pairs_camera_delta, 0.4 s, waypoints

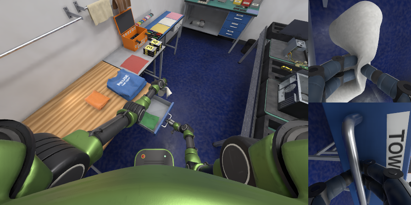R 125 178 1002, -71 -39 58, -23 -65 -72, 0, tips 0 -5 141, 12 -5 142, -12 -3 143. L 105 -153 1031, 22 20 95, 48 -88 7, 4, tips 0 10 141, 12 -11 144, -12 -11 144. Base. Head 0 60. Camera 1681, 0 -50 -87

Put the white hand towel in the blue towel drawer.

R: position x=+1 y=+0 z=-1 rotation rx=-0.1 ry=+0.1 rz=+0.0 thumb thumb_x=+0 thumb_y=+23 thumb_z=-16 index index_x=+0 index_y=-16 index_z=-11 middle middle_x=+0 middle_y=-17 middle_z=-12 | L: position x=-12 y=+38 z=+26 rotation rx=+0.1 ry=+0.0 rz=-0.1 grip=-4 thumb thumb_x=+0 thumb_y=-24 thumb_z=-14 index index_x=+0 index_y=+21 index_z=-10 middle middle_x=+0 middle_y=+19 middle_z=-9 | base forward=+0 left=+0 turn_left=+0.0
